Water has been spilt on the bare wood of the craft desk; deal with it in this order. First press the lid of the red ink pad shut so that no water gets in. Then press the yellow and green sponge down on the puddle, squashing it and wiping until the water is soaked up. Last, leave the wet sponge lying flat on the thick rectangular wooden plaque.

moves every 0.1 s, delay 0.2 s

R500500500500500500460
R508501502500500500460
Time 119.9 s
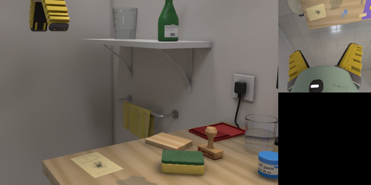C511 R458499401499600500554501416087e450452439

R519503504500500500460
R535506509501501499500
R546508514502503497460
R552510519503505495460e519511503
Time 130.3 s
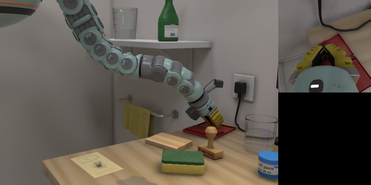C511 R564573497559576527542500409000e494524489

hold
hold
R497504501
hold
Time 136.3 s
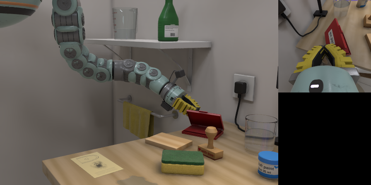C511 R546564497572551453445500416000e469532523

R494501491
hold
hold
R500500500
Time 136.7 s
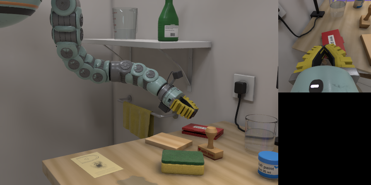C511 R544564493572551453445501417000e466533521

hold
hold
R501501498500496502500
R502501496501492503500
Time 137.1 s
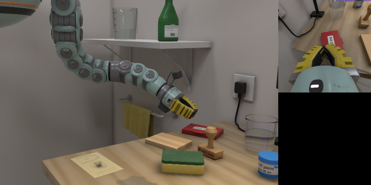C511 R544564493572551453445500417000e466533521

R503500493502487504500
R505499492502483504500
R506499492502481505500
R506501494502480506500
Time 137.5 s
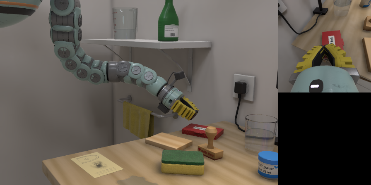C511 R545564491575555464456500410000e465533517

R505500495502480505500
R505500494501481506500
R504501494501481506500
R505501494501481506500
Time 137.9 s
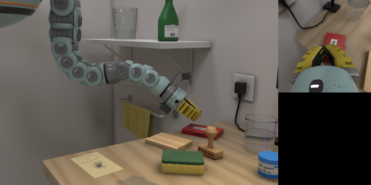C511 R547564488578561485482499402000e466534500

R504502494501481506500
R504504494500481507500
R503504494500481506500
R504503495500481505500
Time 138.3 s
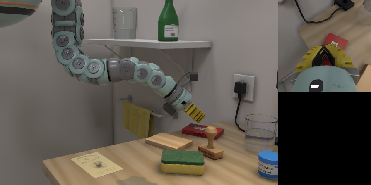C511 R549565485573568505508499400000e469529484

R502506495499481506500
R502507497498482506500
R502505499498485504500
R500505500498489503500
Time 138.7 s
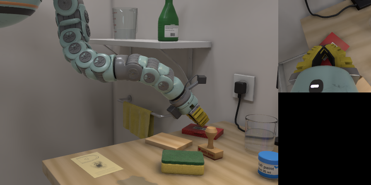C511 R550567483565573521531500405000e476525476

R500506500499494502500
R499508501
R499506501
hold
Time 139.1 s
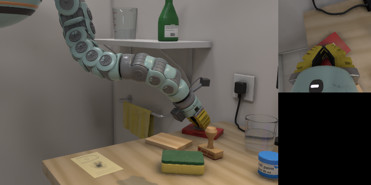C511 R550569482557576530546500411000e481523475

R500505500500505501500
R502505499500511501500
R503505498500516501500
R503505497500518500500
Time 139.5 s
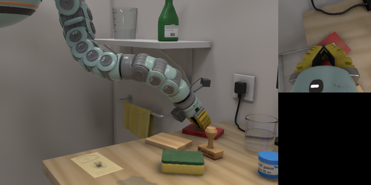C511 R551570482558576527543500410000e481523475

R503505497500518501500
R504505497500518501500
R504504497500516500500
R503504498500513500500
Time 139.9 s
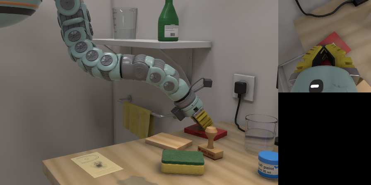C511 R553570481563577513521500402000e480524478

R500504498500508500500
R499503499500504500514
R498497499500502501500
R498491499
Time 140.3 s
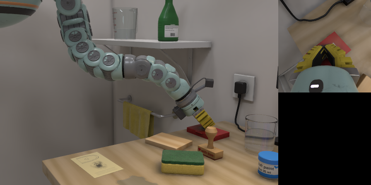C511 R555570481565576504507500400000e480524480

R499491499e499493495
hold
hold
hold
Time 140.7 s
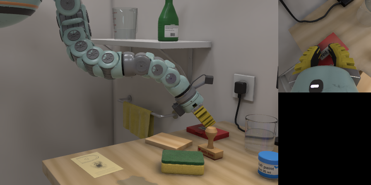C511 R554567480564577503506499400022e480523479

hold
hold
hold
hold
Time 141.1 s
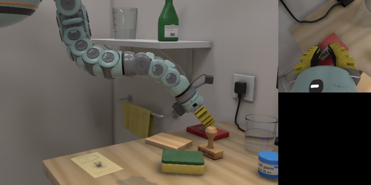C511 R554567480564577503506500400022e480522479

R500500501
hold
hold
hold
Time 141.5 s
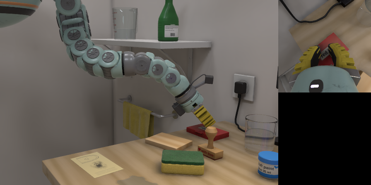C511 R554567480564577503506500400022e480522479

R498485495500501502540
R494471488500502504540
R490464475500503506540
R484467465500503508540
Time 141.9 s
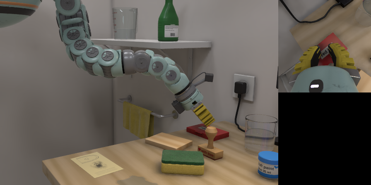C511 R553563479563578503505500400022e480522478

R480472456500503509540
R478477452500503509540
R477484450500504510540
R475489449500504510533
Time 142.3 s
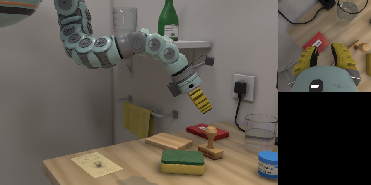C511 R548552468556583500501500400036e478513469

R476493448501503509500
R475497448501503509500
R476502448500504508500
R477508450500504509500
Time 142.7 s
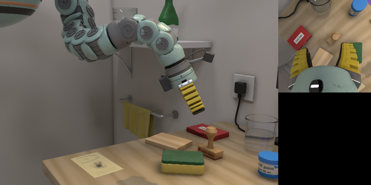C511 R537547445543590499496500400074e476506459

R479519453501504509500
R483526459501504508500e521501490
R489528474500503507500e520505494
R494524486499502505500
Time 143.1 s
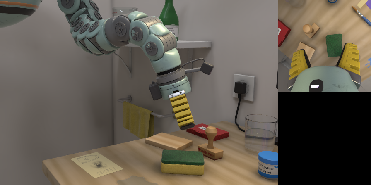C511 R528552425532595498490501400079e480502453

R498515496499501503500
hold
hold
hold
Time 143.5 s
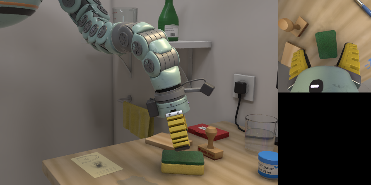C511 R526560420526596498488501401079e486503452

R502508501
R503515500
R504520500
R504519499499500501500
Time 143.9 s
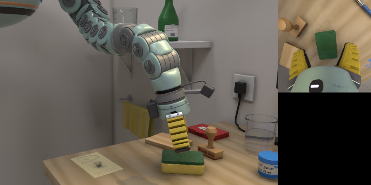C511 R526562420526597498488501401079e486503452

R503517500499500501500
R503512500
R501507499
hold
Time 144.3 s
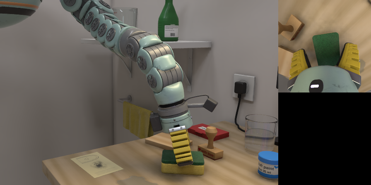C511 R528569420525597497488500401079e492503452

R501499500
R500500501500500500460
R500500501500500500460
R501500500500500500460
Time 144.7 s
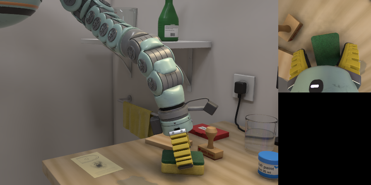C511 R527570420525597497488500401079e493503452

R501500500
hold
R499500500500500500465
hold
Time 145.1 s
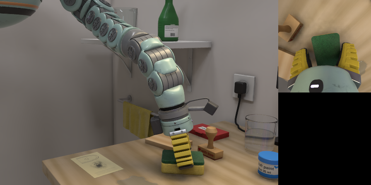C511 R528571420525597497488500401069e493503452

hold
hold
hold
hold
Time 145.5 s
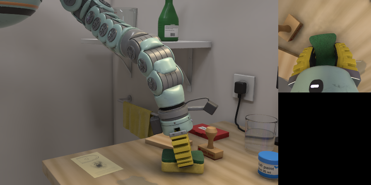C511 R527570420525597497488500401046e492503452

hold
R498492499500501500496
R495483497500503499500
R488479492500509499500
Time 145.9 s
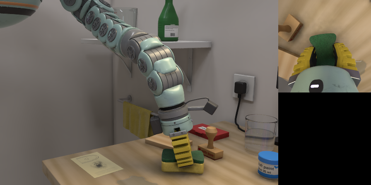C511 R527570420525597497488500401042e492503452

R482481488501515500500
R478485484501519500500
R476490483501519500500
R474496482500519500500
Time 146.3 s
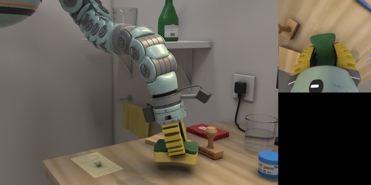C511 R522562416525597493473500404042e487503452

R475500482500519500500
R475505482500519500500
R476509482500519500500
R478515483500519500500
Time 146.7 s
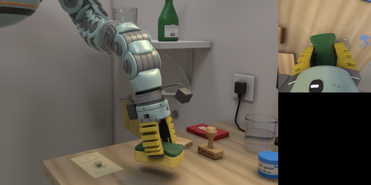C511 R512561409522597487448500414042e481501451

R482519486500518500500
R488520491500512501500
R494516495
R498510497499501500500
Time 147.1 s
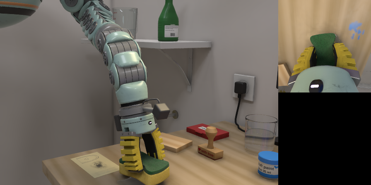C511 R504567403518597482428500430042e481501449

hold
hold
hold
hold
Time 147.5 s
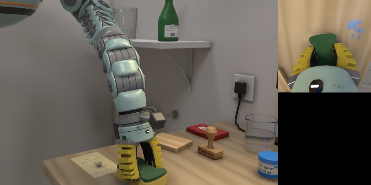C511 R503570402518596481427500432041e482502447

R499503500
R494503499
R486503496
R485503490500500501500
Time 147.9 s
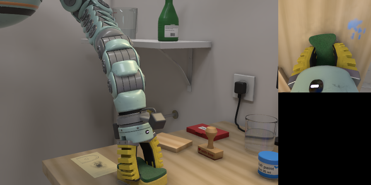C511 R503571402518596481427500432041e482502447

R492504482
R507502484
R520499492
R525502510
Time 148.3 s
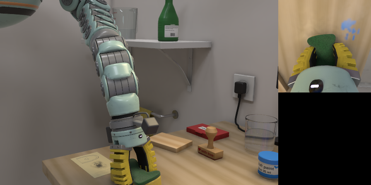C511 R500572398518597481427500432041e480502443

R524503523
R511504530
R497503529
R483504520
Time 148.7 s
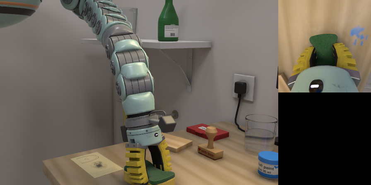C511 R508571401518596480426499432041e487498443

R474504507
R470505492
R474504478
R485503472
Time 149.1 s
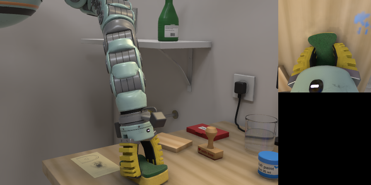C511 R504571406518596480427500432041e488492446

R500503473
R515504484
R526502497
R529501511
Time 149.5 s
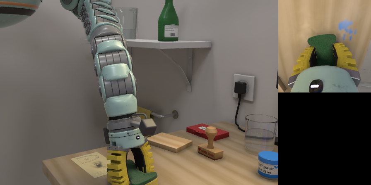C511 R498572398517597482427500432041e481499441

R524503524
R511504530
R498504530
R484504521
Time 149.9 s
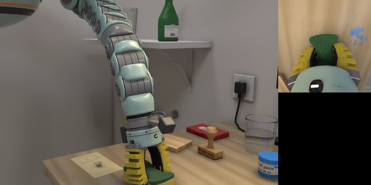C511 R508572400518596480426499432041e487497442

R473505508
R473505493
R482505482
R492504481
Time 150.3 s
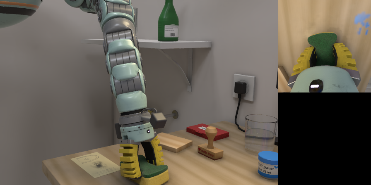C511 R502572406518596480427500432041e488490443

hold
hold
hold
hold
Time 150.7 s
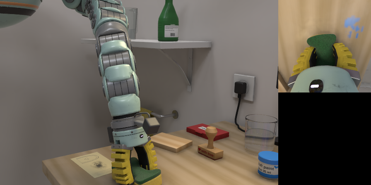C511 R500572401518597481427500432040e484494441

R499501500500500500500
Re499506505
Re498512507
Re496515508
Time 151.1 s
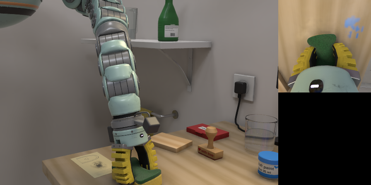C511 R500572401518597481427501432041e484494441

Re494515508
Re493513508
Re492514506
Re491514505
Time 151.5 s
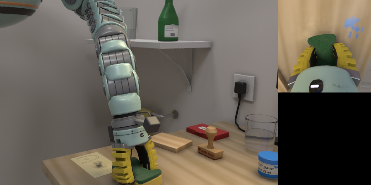C511 R500572401518597481427500432041e483498444

Re490514503
Re490512502
Re490511501
Re490511501
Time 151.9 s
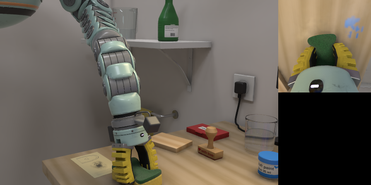C511 R500572401518597481427500432041e480503446

Re491510500
hold
R497502499e492508499
Re491509500
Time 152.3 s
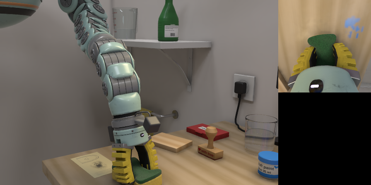C511 R500572401518597481427500432041e476507446

R499495503
R502485509
R507480523
R513479536500499500500
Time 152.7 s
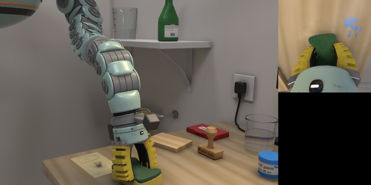C511 R500570402518597481427500432041e473510447

R518483547500497500500e485497518
R520487551501497500500e490497516
R522489552501497500500
R522493552501498500500
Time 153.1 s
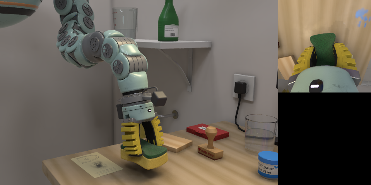C511 R506562416518596480428499430042e466511453

R521496553501498500500
R522498553501498500500
R522502554501497500500
R522504553
